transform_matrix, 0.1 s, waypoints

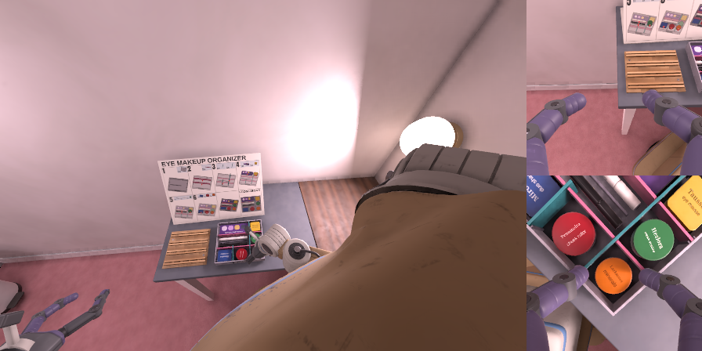R 272 -193 44, 32 5 -94, 15 -99 0, 48, tips 0 -33 146, 0 32 146. L 390 216 260, 62 -44 -64, -58 -82 0, 52, tips 0 34 146, 0 -34 146. Base. Head -41 48. Camera 72 -51 755, 50 -44 -74, -66 -75 0
right matrix: 0.933 0.153 0.325 0.272 0.145 -0.988 0.048 -0.193 0.328 0.002 -0.945 0.044; gripper: 0.048; thumb: 0.000 -0.033 0.146; index: 0.000 0.032 0.146
left matrix: 0.525 -0.579 0.624 0.390 -0.372 -0.815 -0.444 0.216 0.766 0.001 -0.643 0.260; gripper: 0.052; thumb: 0.000 0.034 0.146; index: 0.000 -0.034 0.146
base: 0.000 0.000 0.000
head: -0.723 0.838

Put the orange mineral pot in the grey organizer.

right matrix: 0.929 0.152 0.339 0.273 0.142 -0.988 0.054 -0.193 0.343 -0.002 -0.939 0.064
left matrix: 0.534 -0.573 0.621 0.390 -0.371 -0.819 -0.437 0.216 0.759 0.003 -0.651 0.260; thumb: 0.000 0.035 0.146
base: 0.000 0.000 0.001
head: -0.720 0.838
